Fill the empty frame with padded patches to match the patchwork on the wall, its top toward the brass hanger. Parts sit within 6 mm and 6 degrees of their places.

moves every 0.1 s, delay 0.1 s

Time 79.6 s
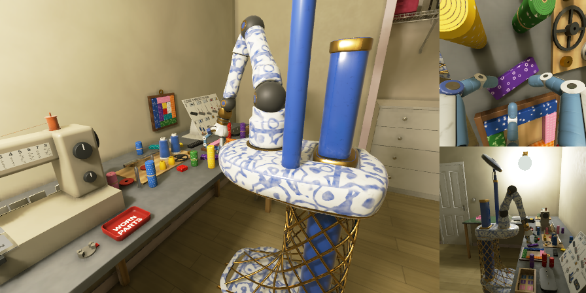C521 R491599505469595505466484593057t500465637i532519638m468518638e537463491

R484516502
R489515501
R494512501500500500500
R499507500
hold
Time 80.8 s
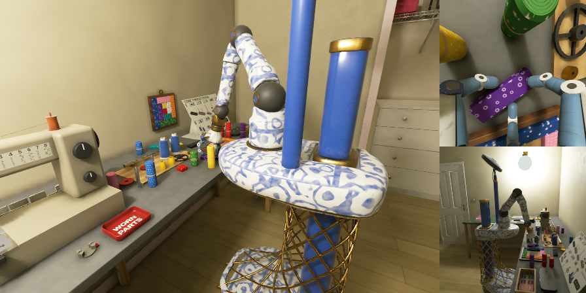C521 R484607506470595505466485593052t500467635i530517636m471517636e526470496

Ri497498498m503498498
Rt500500499
hold
Rt500501501
Ri494497498m505497498
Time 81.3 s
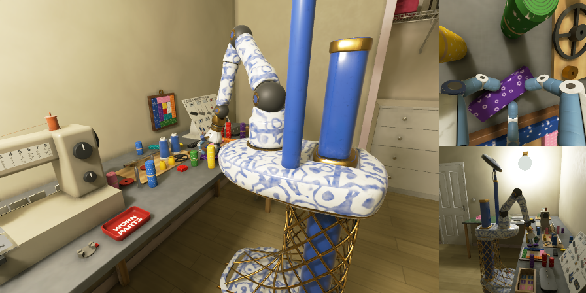C521 R484607506469595505466485593044t500469632i526515633m475515632e526470496

Rt500499500i499500500m500499500
Rt500501499i497498499m504498499
R500494500t500505497i494497496m507495496
R500484500t500507497i492495495m509494495
R503476504500502500500i494496497m507494496
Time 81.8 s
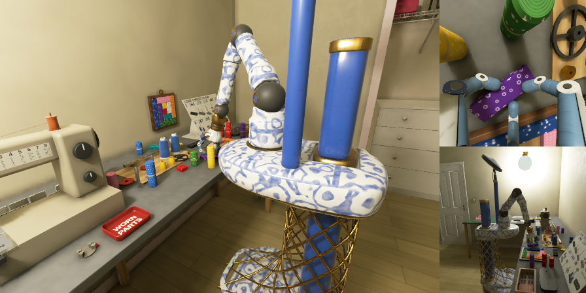C521 R483605506469595505466485593039t500469633i520512630m477515632e527469495

R507473512500505500500i497498500
R512477523499508500500t500505497i501501501m503493498
R518484534499512500500t500504498i503502502m501493499
R522490541500514500500t500503498i504503502m499494499
R524494543500515500500t500502499i504502502m499495499
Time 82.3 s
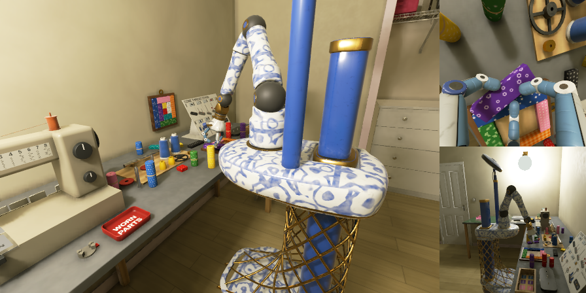C521 R490594518471595508480485597037t500469633i518510629m477516633e539463491

R524497543500516500500i504502502m500496499e520507508
R524500543501516500500i501501501m502496499e516509509
R519505536501513500500t500504498i499499499m505495497e508510509
R512511523500508500500i497498499m506495497e500511511
R506512511501504500500
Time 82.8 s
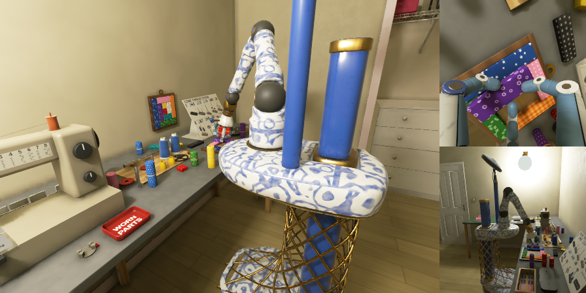C521 R502595539474595516506485599040t500469632i520512631m475514633e549467495

R502507504
Ri500501500m504495498
Rt500503499i502501501m502495498
Rt500502499i503502501m501496498
hold
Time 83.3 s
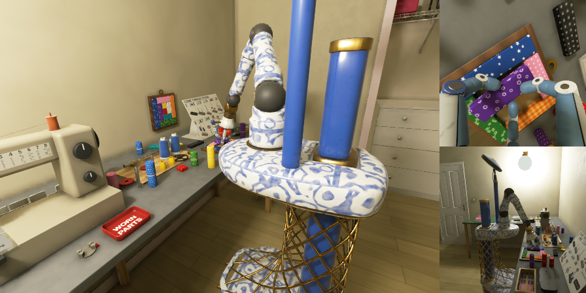C521 R503597541474595517508485598039t500469633i519511631m476515633e548469497

R500500500500500499500i502501501m501497499
R501502501499501497500t500503499i499500500m503496498
R501503502498503495500t500504498i498498498m505495497
R500504503497504494500t500505498i497498498m506495497
R500505503498503494500i498499499
